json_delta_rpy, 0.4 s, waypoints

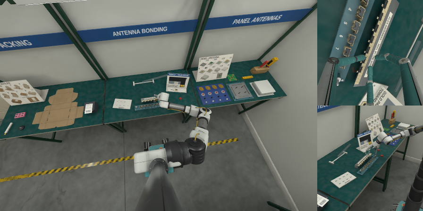R 626 -100 67, 46 13 -88, 89 -13 44, 30, tips 0 -22 199, 19 11 200, -19 11 200. Base. Camera 38 -18 1160, 41 -6 -91, -16 -99 0

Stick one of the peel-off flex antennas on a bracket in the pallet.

{"arm": {"position": {"x": 5.4, "y": 43.5, "z": -11.8}, "rotation": {"roll": -9.8, "pitch": 4.2, "yaw": 16.6}, "thumb": {"thumb_x": 0.0, "thumb_y": -0.2, "thumb_z": 0.0}, "index": {"index_x": 0.0, "index_y": 0.1, "index_z": -0.1}, "middle": {"middle_x": 0.0, "middle_y": 0.1, "middle_z": -0.1}}, "base": {"forward": 0.1, "left": -0.4, "turn_left": 0.0}}
